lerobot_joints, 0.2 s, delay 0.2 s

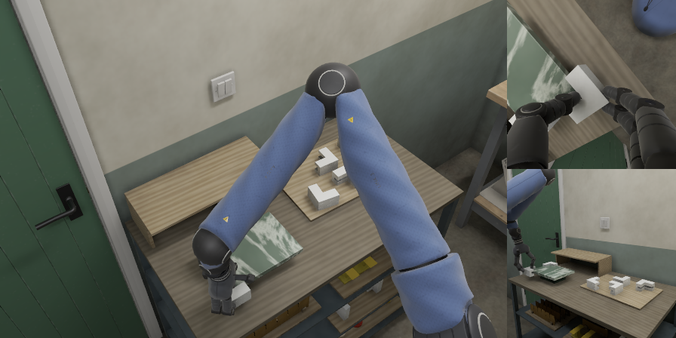R joints -40 135 27 127 -66 9 65, 594 -433 86, -1 -22 -98, 0 98 -22, 37, tips 0 -30 176, 15 29 178, -15 29 178. Torso joints 595. Base. Camera 339 259 1305, 16 -69 -71, -98 -19 -4
{"j1.pos": -39.7, "j2.pos": 134.7, "j3.pos": 27.4, "j4.pos": 126.7, "j5.pos": -65.5, "j6.pos": 9.4, "j7.pos": 65.0, "grip.pos": 24, "thumb_x.pos": 0.0, "thumb_y.pos": -30.5, "thumb_z.pos": 176.1, "index_x.pos": 15.2, "index_y.pos": 28.8, "index_z.pos": 177.9, "middle_x.pos": -15.2, "middle_y.pos": 29.1, "middle_z.pos": 177.8, "t1.pos": 594.5, "forward.pos": 0.0, "left.pos": 0.0, "turn_left.pos": 0.0}

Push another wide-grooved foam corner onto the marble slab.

{"j1.pos": -39.2, "j2.pos": 134.0, "j3.pos": 26.6, "j4.pos": 126.3, "j5.pos": -65.7, "j6.pos": 9.2, "j7.pos": 63.7, "grip.pos": 14, "thumb_x.pos": 0.0, "thumb_y.pos": -20.2, "thumb_z.pos": 173.5, "index_x.pos": 15.2, "index_y.pos": 20.1, "index_z.pos": 175.8, "middle_x.pos": -15.2, "middle_y.pos": 20.7, "middle_z.pos": 175.8, "t1.pos": 594.5, "forward.pos": 0.0, "left.pos": 0.0, "turn_left.pos": 0.0}
